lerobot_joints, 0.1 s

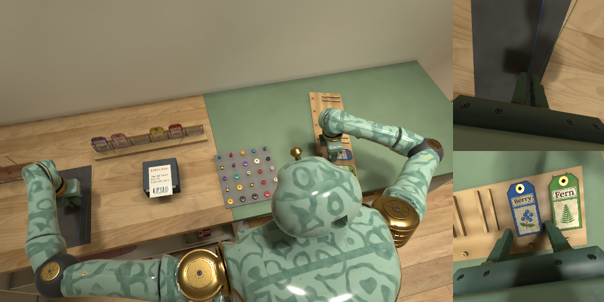R joints 86 61 -76 119 129 -140 -145, 443 -338 36, -9 -30 -95, -97 26 1, 59. L joints 105 80 -95 72 -121 103 -41, 473 612 49, 0 0 -100, -2 -100 0, 9. Torso joints 205. Base. Camera 28 221 964, 48 -15 -86, -26 -97 2
{"right_j1.pos": 85.6, "right_j2.pos": 61.0, "right_j3.pos": -76.4, "right_j4.pos": 118.8, "right_j5.pos": 129.2, "right_j6.pos": -140.4, "right_j7.pos": -145.2, "right_grip.pos": 53, "left_j1.pos": 104.6, "left_j2.pos": 80.1, "left_j3.pos": -94.8, "left_j4.pos": 72.5, "left_j5.pos": -120.9, "left_j6.pos": 103.3, "left_j7.pos": -41.0, "left_grip.pos": 8, "t1.pos": 204.9, "forward.pos": 0.0, "left.pos": 0.0, "turn_left.pos": 0.0}

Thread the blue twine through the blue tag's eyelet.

{"right_j1.pos": 83.6, "right_j2.pos": 60.7, "right_j3.pos": -75.8, "right_j4.pos": 118.6, "right_j5.pos": 126.9, "right_j6.pos": -139.1, "right_j7.pos": -146.1, "right_grip.pos": 53, "left_j1.pos": 100.8, "left_j2.pos": 79.7, "left_j3.pos": -94.9, "left_j4.pos": 71.9, "left_j5.pos": -117.8, "left_j6.pos": 97.8, "left_j7.pos": -38.8, "left_grip.pos": 9, "t1.pos": 205.0, "forward.pos": 0.0, "left.pos": 0.0, "turn_left.pos": 0.0}
